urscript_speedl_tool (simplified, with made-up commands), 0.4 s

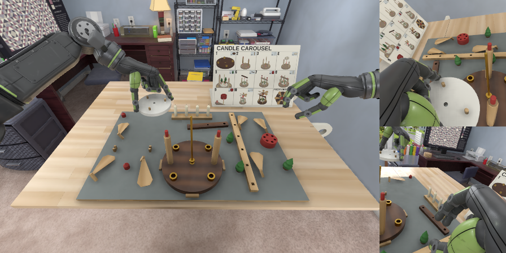R 285 262 363, -55 84 -2, -59 -37 72, 27, tips 15 26 124, 24 68 125, 7 68 126, -10 40 66, -22 39 59. L -106 269 410, 22 93 -30, -88 5 -47, 66, tips 15 8 124, 15 -100 125, 7 -45 63, -10 -42 56, -22 -42 51. Base. Head 0 42. Camera 501, 0 67 74, 100 0 0

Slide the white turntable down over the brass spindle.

right: speedl(in_tool([0.000, 0.000, 0.000, 0.00, 0.00, 0.00]), a=5)
right: rq_move(186)
right: set_thumb([0.000, 0.000, 0.000])
right: set_index([0.000, 0.000, 0.000])
right: set_middle([0.000, 0.000, 0.000])
right: set_ring([0.000, 0.000, 0.000])
right: set_little([0.000, 0.000, 0.000])
left: speedl(in_tool([0.121, -0.026, -0.012, -0.29, 0.04, 0.64]), a=5)
left: rq_move(120)
left: set_thumb([0.000, 0.000, 0.000])
left: set_index([0.000, 0.000, 0.000])
left: set_middle([0.000, 0.000, 0.000])
left: set_ring([0.000, 0.000, 0.000])
left: set_little([0.000, 0.000, 0.000])
set_base([0.000, 0.000, 0.000])
set_head([0.00, 0.00])
